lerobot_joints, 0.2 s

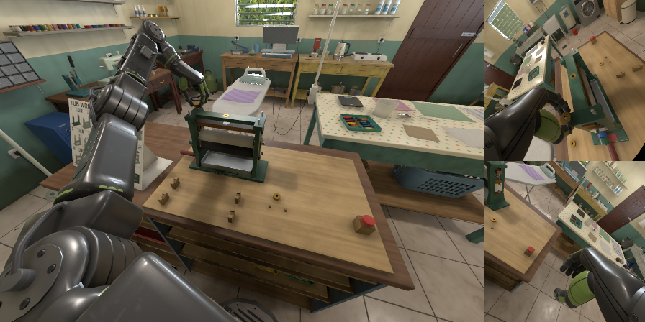R joints 139 81 -91 118 104 -93 26, 350 -328 344, 0 0 -100, 97 26 0, 34, tips 15 22 125, 21 72 125, 4 71 125, -12 72 121, -27 74 109. L joints 103 50 -60 27 96 -108 -73, 522 493 282, -1 0 -100, -50 87 0, 18, tips 17 -32 124, 24 -64 125, 7 -66 124, -10 -42 56, -22 -42 51. Torso joints 430. Base. Head 30 42. Camera 93 43 526, 64 37 -67, 50 -86 0
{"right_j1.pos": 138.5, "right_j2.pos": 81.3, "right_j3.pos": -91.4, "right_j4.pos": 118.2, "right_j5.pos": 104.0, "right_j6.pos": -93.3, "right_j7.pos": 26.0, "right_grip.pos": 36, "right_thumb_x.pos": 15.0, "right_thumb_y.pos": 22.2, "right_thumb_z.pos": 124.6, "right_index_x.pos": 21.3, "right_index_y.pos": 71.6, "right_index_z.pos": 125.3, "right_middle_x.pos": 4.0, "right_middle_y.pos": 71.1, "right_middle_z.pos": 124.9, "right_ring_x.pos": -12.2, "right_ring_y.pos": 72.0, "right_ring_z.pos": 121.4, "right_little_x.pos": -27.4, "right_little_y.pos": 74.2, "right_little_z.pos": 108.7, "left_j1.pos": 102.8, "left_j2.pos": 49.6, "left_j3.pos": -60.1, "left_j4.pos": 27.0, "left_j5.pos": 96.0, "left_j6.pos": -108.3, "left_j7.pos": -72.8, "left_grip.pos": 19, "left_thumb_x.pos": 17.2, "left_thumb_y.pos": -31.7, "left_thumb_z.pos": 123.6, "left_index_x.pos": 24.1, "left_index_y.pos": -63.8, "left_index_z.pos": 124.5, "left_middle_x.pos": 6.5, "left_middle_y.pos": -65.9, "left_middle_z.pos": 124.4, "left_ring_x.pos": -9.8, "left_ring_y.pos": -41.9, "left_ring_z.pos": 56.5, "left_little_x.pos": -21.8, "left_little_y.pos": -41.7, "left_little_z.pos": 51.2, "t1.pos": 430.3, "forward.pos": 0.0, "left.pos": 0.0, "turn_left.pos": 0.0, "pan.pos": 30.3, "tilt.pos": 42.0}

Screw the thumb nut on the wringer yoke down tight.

{"right_j1.pos": 138.5, "right_j2.pos": 81.2, "right_j3.pos": -91.4, "right_j4.pos": 118.2, "right_j5.pos": 104.0, "right_j6.pos": -93.2, "right_j7.pos": 26.0, "right_grip.pos": 35, "right_thumb_x.pos": 15.1, "right_thumb_y.pos": 22.2, "right_thumb_z.pos": 124.6, "right_index_x.pos": 21.3, "right_index_y.pos": 71.6, "right_index_z.pos": 125.2, "right_middle_x.pos": 4.1, "right_middle_y.pos": 71.2, "right_middle_z.pos": 124.9, "right_ring_x.pos": -12.1, "right_ring_y.pos": 72.1, "right_ring_z.pos": 121.4, "right_little_x.pos": -27.5, "right_little_y.pos": 74.3, "right_little_z.pos": 108.7, "left_j1.pos": 106.1, "left_j2.pos": 44.4, "left_j3.pos": -61.7, "left_j4.pos": 15.7, "left_j5.pos": 93.6, "left_j6.pos": -111.2, "left_j7.pos": -82.1, "left_grip.pos": 5, "left_thumb_x.pos": 17.2, "left_thumb_y.pos": -32.7, "left_thumb_z.pos": 123.6, "left_index_x.pos": 24.1, "left_index_y.pos": -62.8, "left_index_z.pos": 124.5, "left_middle_x.pos": 6.5, "left_middle_y.pos": -64.9, "left_middle_z.pos": 124.4, "left_ring_x.pos": -9.8, "left_ring_y.pos": -41.9, "left_ring_z.pos": 57.5, "left_little_x.pos": -21.1, "left_little_y.pos": -40.8, "left_little_z.pos": 51.8, "t1.pos": 430.3, "forward.pos": 0.1, "left.pos": 0.2, "turn_left.pos": 0.0, "pan.pos": 30.4, "tilt.pos": 42.0}
